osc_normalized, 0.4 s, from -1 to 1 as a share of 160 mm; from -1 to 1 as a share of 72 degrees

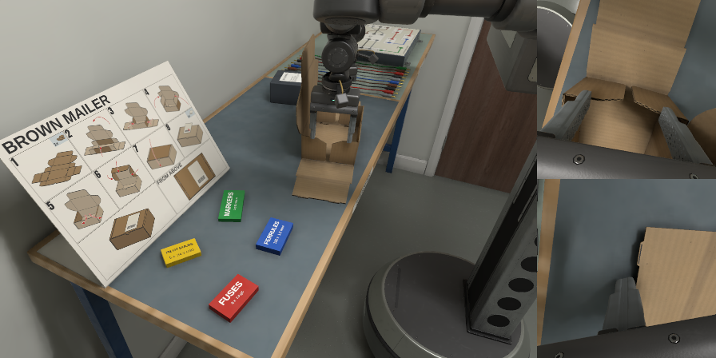R 503 -218 26, 2 -1 -100, -42 91 -2, 0. L 466 159 86, 0 1 -100, 100 9 0, 81. Base. Camera 339 984 566, 27 -75 -60, -94 -33 -1

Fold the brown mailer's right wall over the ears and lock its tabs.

[-0.033, 0.108, 0.183, 0.039, -0.238, -0.076, 0.99, 0.000, 0.000, 0.000, 0.000, 0.000, 0.000, -0.49, 0.000, 0.000, 0.000]
